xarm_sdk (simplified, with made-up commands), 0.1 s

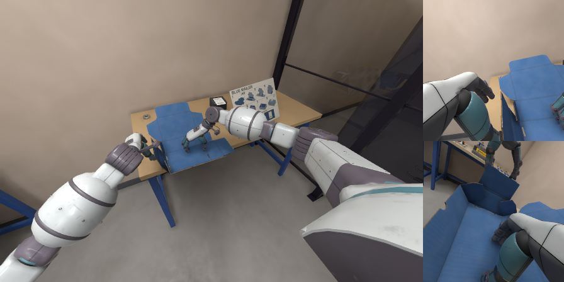R 741 -222 23, 1 0 -100, 35 94 0, 75, tips 22 10 153, 30 105 154, 5 106 154. L 717 25 143, 37 -28 -89, -92 -24 -30, 85, tips 22 -6 154, 29 -111 155, 6 -111 154. Base. Head -25 42. Camera 116 -34 664, 68 -31 -67, -42 -91 0
right.set_servo_cartesian([740.5, -221.5, 22.8, 179.9, 0.6, 159.6])
right.set_gripper_position(534)
right.move_thumb(21.9, 10.3, 153.4)
right.move_index(29.9, 105.5, 154.4)
right.move_middle(5.3, 105.6, 154.5)
left.set_servo_cartesian([717.0, 25.1, 143.5, -161.0, -20.4, -82.2])
left.set_gripper_position(608)
left.move_thumb(22.3, -5.9, 153.5)
left.move_index(29.5, -111.3, 154.5)
left.move_middle(6.1, -111.5, 154.5)
base.move(0.0, 0.0, 0.0)
head.move(-25.0, 41.9)

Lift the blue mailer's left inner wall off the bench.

right.set_servo_cartesian([737.7, -223.8, 2.8, 180.2, -0.1, 160.3])
right.set_gripper_position(541)
right.move_thumb(19.2, 10.7, 153.4)
right.move_index(29.8, 104.7, 154.5)
right.move_middle(6.0, 109.7, 156.3)
left.set_servo_cartesian([723.4, -25.7, 149.6, -165.2, -22.2, -87.7])
left.move_thumb(22.7, -6.0, 153.0)
left.move_index(29.5, -111.1, 154.5)
left.move_middle(6.2, -111.2, 154.5)
base.move(-0.1, 0.0, 0.0)
